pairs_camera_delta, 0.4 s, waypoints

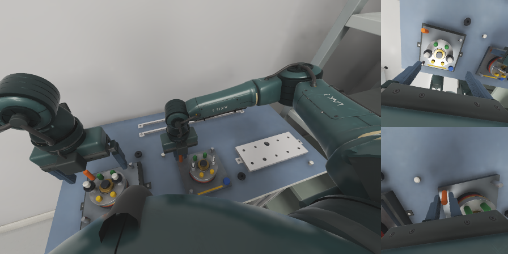R -36 105 550, 0 67 74, 95 -23 21, 21. L -222 105 361, 0 67 74, 95 -23 20, 107. Base. Camera 528, 0 -67 -74

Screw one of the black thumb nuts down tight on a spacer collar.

R: position x=+19 y=-41 z=-53 grip=+20 | base forward=+0 left=+0 turn_left=+0.0
